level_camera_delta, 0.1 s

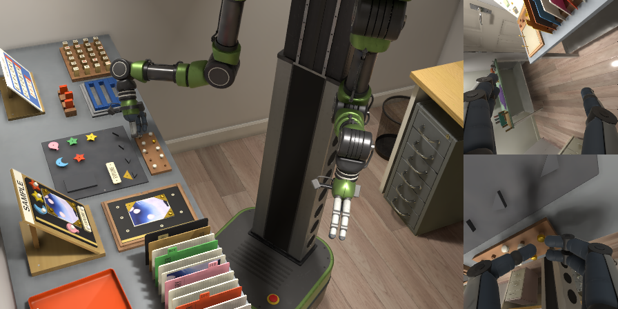R -209 1413 1608, 30 95 -4, 5 3 100, 12, tips 0 -15 130, 12 14 131, -12 14 131. L 352 1173 998, -16 65 -74, 13 76 64, 126, tips 0 75 145, 12 -74 147, -12 -74 147. Base. Camera 1434, 5 68 73, 100 -8 0

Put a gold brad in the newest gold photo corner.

R500510503501501500499t500500500i500500500m500500499 L500500500 B500500500
